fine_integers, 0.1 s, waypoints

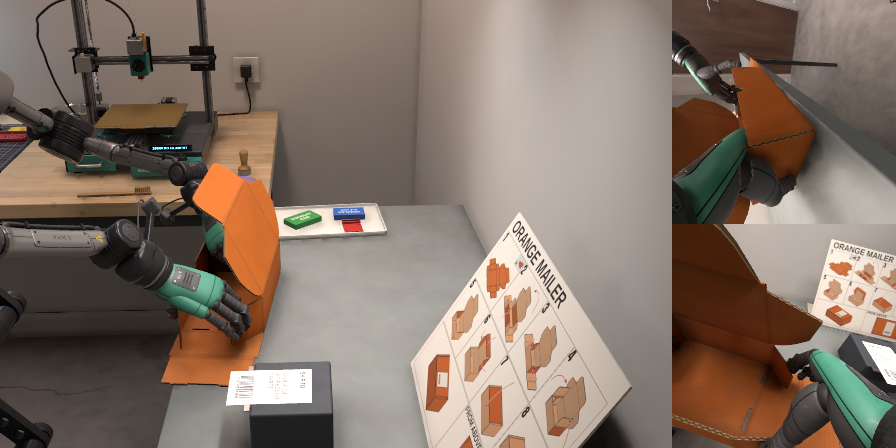R 530 -137 915, 8 40 -91, 98 -18 0, 96, tips 15 -18 120, 20 103 125, 4 102 126, -12 97 121, -28 97 105. L 579 115 880, 73 2 -69, 9 99 12, 5, tips 16 -33 124, 21 -53 124, 3 -52 126, -12 -52 121, -27 -51 109. Base. Camera 691 -1222 1571, 4 91 -41, 100 -4 -1
53004,-13650,91457,-21805,-18167,-4669,9600,1515,-1762,11964,2038,10259,12495,421,10237,12560,-1234,9713,12147,-2819,9731,10544,57864,11451,88050,1627,23219,917,451,1612,-3283,12368,2095,-5291,12408,329,-5176,12596,-1206,-5161,12083,-2739,-5059,10895,0,0,0

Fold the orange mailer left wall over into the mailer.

53145,-13546,91396,-21660,-18302,-4561,9600,1551,-1758,12004,2089,10130,12600,417,10272,12592,-1243,9772,12152,-2821,9735,10541,57761,11388,87486,1485,23898,826,0,1601,-4222,12070,2047,-5044,12306,413,-4663,12293,-1194,-5094,12008,-2744,-5053,10896,40,2,1
